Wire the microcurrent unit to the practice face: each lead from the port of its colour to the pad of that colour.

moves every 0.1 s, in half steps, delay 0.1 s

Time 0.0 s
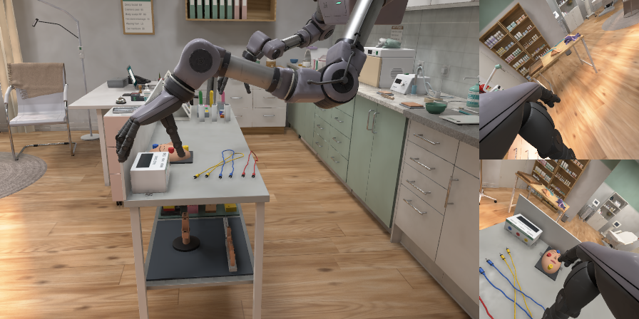C519 R492561651500600500401500489096t515488623i526605624m505606625r484606622l460602603e586497694 L451561443500600500599500511096t515512623i526395624m505394625r484394622l460398603e550529471

hold
Rm500498500
Rm500481499r501490501l500498501
Rm500456485r504458494l505476507
Rm500444462r505436467l511447495
Ri500499500m500457456r504447447l512439468
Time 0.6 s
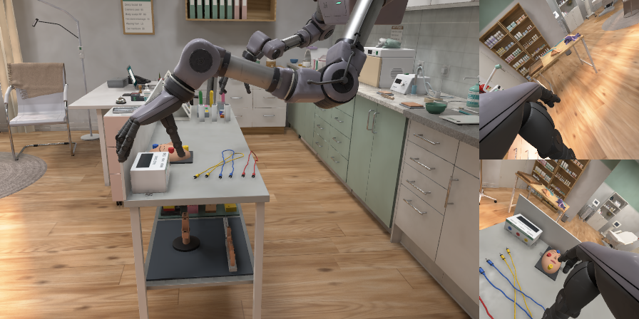C519 R492561651500600500401500489087t515488623i526605624m505574619r486579621l463589608e586497694 L451561443500600500599500511096t515512623i526395624m505394625r484394622l460398603e550529471

Rm500480467r501475456l508459453
Rr500495477l502487464
Ri500501500m500498493r500499493l499501484
Rm500500495r500500495l500501494
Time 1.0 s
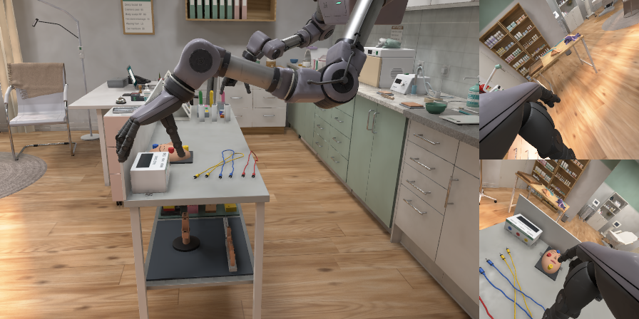C519 R492561651500600500401500489071t515488623i526604625m505543578r489539571l473537564e586497694 L451561443500600500599500511096t515512623i526395624m505394625r484394622l460398603e550529471

Rr500501496l500500496 B500501504
B499502516
B498504532
B497506547
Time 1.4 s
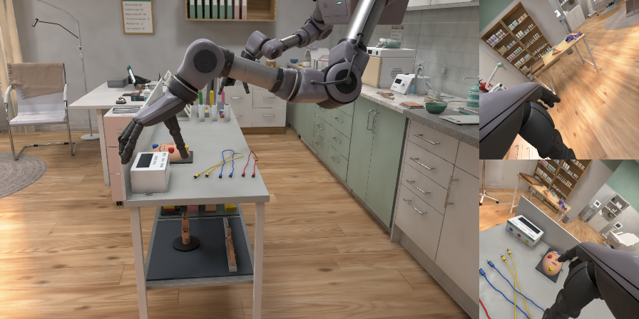C519 R489561648500600500401500487072t515488623i526605625m505543574r489540566l473537560e584497694 L454561439500600500599500513096t515512623i526395624m505394625r484394622l460398603e551529470

B497508558
B496509569
B496510575
B496510575
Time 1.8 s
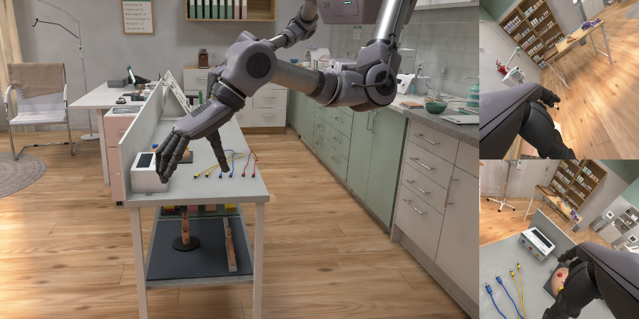C519 R478561627500600500405500470072t515488623i526605625m505543574r489540566l473537560e565497689 L480561414500600500595500530096t515512623i526395624m505394625r484394622l460398603e568529462

B496510573
B496509567
B496507556
B497506543
